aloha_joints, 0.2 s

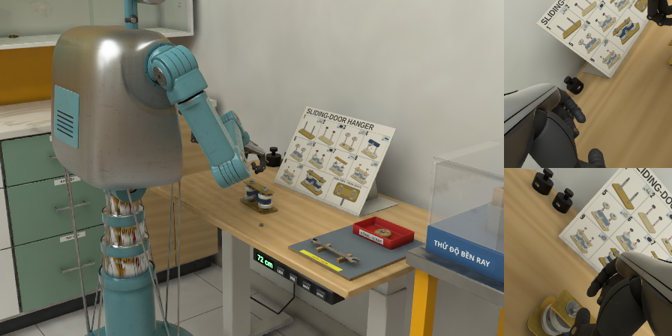R joints 26 19 -53 111 -3 -87 57, 432 -74 92, 0 0 -100, 100 -2 0, 10, tips 17 29 106, 18 65 108, 6 43 74. L joints 55 59 -78 125 29 -59 57, 427 194 142, 0 0 -100, -94 34 0, 27, tips 16 -18 106, 17 -76 107, 6 -44 74. Torso joints 323. Base. Camera -743 -1645 749, 57 76 -31, 80 -60 0
[0.960, 1.029, -1.360, 2.182, 0.498, -1.023, 0.988, 0.28, 0.016, -0.018, 0.106, 0.017, -0.076, 0.107, 0.006, -0.044, 0.074, 0.459, 0.328, -0.930, 1.943, -0.060, -1.516, 0.988, 0.10, 0.017, 0.029, 0.106, 0.018, 0.065, 0.108, 0.006, 0.043, 0.074, 0.323, 0.000, 0.000, 0.000]

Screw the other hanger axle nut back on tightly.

[0.960, 1.028, -1.359, 2.185, 0.498, -1.027, 0.989, 0.28, 0.016, -0.018, 0.106, 0.016, -0.077, 0.108, 0.006, -0.044, 0.074, 0.444, 0.573, -0.930, 2.080, 0.152, -1.316, 0.817, 0.11, 0.017, 0.029, 0.107, 0.018, 0.065, 0.108, 0.006, 0.043, 0.074, 0.322, 0.000, 0.000, 0.000]
